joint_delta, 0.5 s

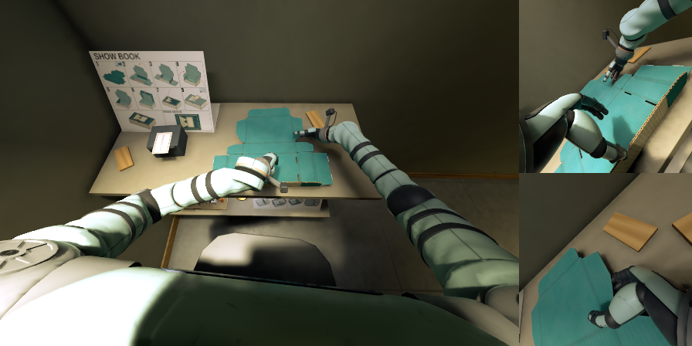R joints 45 26 -34 55 94 -49 84, 617 -98 37, 8 96 -26, 64 -25 -73, 35, tips 13 16 104, 18 67 105, 3 61 105. L joints 35 23 -55 120 38 -105 100, 393 -7 89, 5 -17 -98, -99 14 -8, 59, tips 13 -3 105, 18 -75 105, 4 -76 105. Torso joints 274. Base. Head 6 56. Camera 109 6 603, 47 5 -88, 10 -100 -1

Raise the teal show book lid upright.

R506491506475514497477503t499499500i500498500m500507501 L578500465375554585353501t500500500i500500500m500500500 B500500500
